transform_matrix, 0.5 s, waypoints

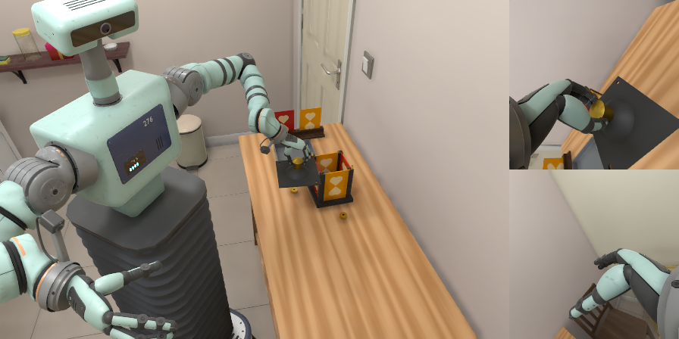R 446 -341 581, 61 74 -27, 77 -63 1, 81, tips 13 -10 103, 18 89 104, 3 90 105. L 318 385 246, 1 13 -99, -87 -49 -8, 23, tips 13 -21 104, 20 -57 105, 5 -56 105. Base. Camera 709 -502 1008, -41 65 -63, 87 49 -6
right matrix: 0.165 0.773 0.612 0.446 0.209 -0.634 0.744 -0.341 0.964 0.005 -0.266 0.581; gripper: 0.081; thumb: 0.013 -0.010 0.103; index: 0.018 0.089 0.104; middle: 0.003 0.090 0.105
left matrix: 0.498 -0.867 0.014 0.318 -0.860 -0.493 0.131 0.385 -0.107 -0.077 -0.991 0.246; gripper: 0.023; thumb: 0.013 -0.021 0.104; index: 0.020 -0.057 0.105; middle: 0.005 -0.056 0.105
base: 0.000 0.000 0.000

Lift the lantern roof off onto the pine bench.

right matrix: 0.164 0.773 0.613 0.446 0.209 -0.634 0.745 -0.341 0.964 0.006 -0.265 0.581
left matrix: 0.418 -0.908 0.027 0.305 -0.903 -0.412 0.121 0.356 -0.098 -0.075 -0.992 0.157; gripper: 0.008; thumb: 0.013 -0.032 0.102; index: 0.019 -0.051 0.104; middle: 0.005 -0.051 0.103
